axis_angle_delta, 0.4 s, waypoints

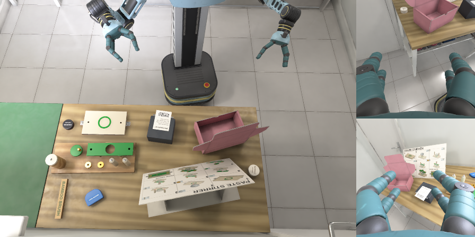R 447 -366 375, 88 41 -22, 36 -90 -24, 64, tips 19 -42 132, 19 39 133, -19 39 133, -19 -39 133. L 441 301 173, 71 -41 -57, -50 -87 0, 112, tips 19 66 131, 19 -66 131, -19 -66 131, -19 66 131. Base. Camera 1066 -261 1136, -37 6 -93, 15 99 0

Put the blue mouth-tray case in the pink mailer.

right position: 6.4 -10.8 -11.2; rotation: -0.58 0.48 -0.65 21.9; gripper: 8.9; thumb: 0.0 -1.1 -0.2; index: 0.0 1.4 -0.2; middle: 0.0 1.4 -0.2; ring: 0.0 -1.4 -0.2
left position: 0.0 0.0 0.0; index: 0.0 0.0 0.0; middle: 0.0 0.0 0.0; ring: 0.0 0.0 0.0
